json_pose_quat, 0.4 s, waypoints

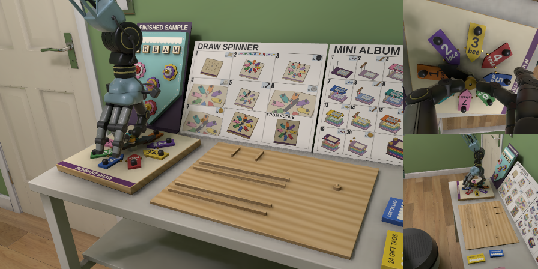R 711 -5 60, -11 2 -99, -99 10 11, 21, tips 0 -24 158, 30 101 174, 0 20 159, -30 95 176. Camera -135 -589 495, 84 36 -40, 36 -93 -8
{"arm": {"position": [0.711, -0.005, 0.060], "rotation": [0.035, 0.671, -0.740, -0.044], "gripper": 0.021, "thumb": [0.000, -0.024, 0.158], "index": [0.030, 0.101, 0.174], "middle": [0.000, 0.020, 0.159], "ring": [-0.030, 0.095, 0.176]}}

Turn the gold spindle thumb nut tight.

{"arm": {"position": [0.710, -0.004, 0.105], "rotation": [0.035, 0.674, -0.736, -0.041], "gripper": 0.028, "thumb": [0.000, -0.029, 0.158], "index": [0.030, 0.110, 0.168], "middle": [0.000, 0.025, 0.160], "ring": [-0.030, 0.107, 0.170]}}
